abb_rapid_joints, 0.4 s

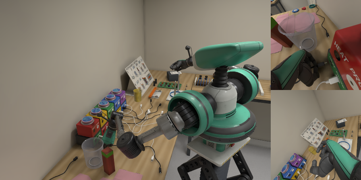R joints 61 78 -48 120 59 -49 115, 552 -243 361, 51 72 -47, 75 -63 -16, 16, tips 17 25 107, 17 69 108, 7 44 74, -10 40 66, -21 39 60. L joints 42 45 -50 83 31 -99 163, 516 384 15, 45 3 -89, 58 -77 26, 0, tips 16 -37 106, 19 -52 108, 7 -46 62, -10 -43 56, -22 -42 51. Torso joints 346. Base. Camera -451 842 895, 72 -54 -43, -62 -79 -4
T_ROB_R: MoveAbsJ [60.7,77.6,-47.6,119.5,58.5,-49.0,115.5], vmax, fine, tool0;
T_ROB_R: g_MoveTo 16.0;
T_ROB_R: Set_thumb [17.4,25.3,106.6];
T_ROB_R: Set_index [17.2,68.5,107.8];
T_ROB_R: Set_middle [6.6,44.0,74.3];
T_ROB_R: Set_ring [-9.9,40.2,66.1];
T_ROB_R: Set_little [-21.4,39.3,59.9];
T_ROB_L: MoveAbsJ [42.1,45.4,-50.3,83.2,31.3,-98.8,163.2], vmax, fine, tool0;
T_ROB_L: g_MoveTo 0.0;
T_ROB_L: Set_thumb [16.0,-37.4,106.4];
T_ROB_L: Set_index [19.0,-52.5,108.3];
T_ROB_L: Set_middle [6.6,-45.6,62.1];
T_ROB_L: Set_ring [-9.7,-42.6,55.6];
T_ROB_L: Set_little [-22.0,-42.1,50.8];
Set_torso [345.5];
Set_base [0.0,0.0,0.0];

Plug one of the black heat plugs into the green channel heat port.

T_ROB_R: MoveAbsJ [60.8,77.6,-47.5,119.6,58.6,-49.1,115.5], vmax, fine, tool0;
T_ROB_R: g_MoveTo 16.1;
T_ROB_R: Set_thumb [17.4,25.1,106.6];
T_ROB_R: Set_middle [6.6,44.0,74.4];
T_ROB_R: Set_ring [-9.9,40.2,66.2];
T_ROB_R: Set_little [-21.2,39.3,60.0];
T_ROB_L: MoveAbsJ [44.5,44.2,-50.6,78.9,34.4,-99.7,162.5], vmax, fine, tool0;
T_ROB_L: Set_thumb [18.3,-45.1,102.5];
T_ROB_L: Set_index [20.0,-46.0,104.0];
T_ROB_L: Set_middle [6.6,-45.2,62.6];
T_ROB_L: Set_ring [-10.1,-42.3,55.9];
T_ROB_L: Set_little [-21.4,-41.3,51.4];
Set_base [0.2,0.1,0.0];
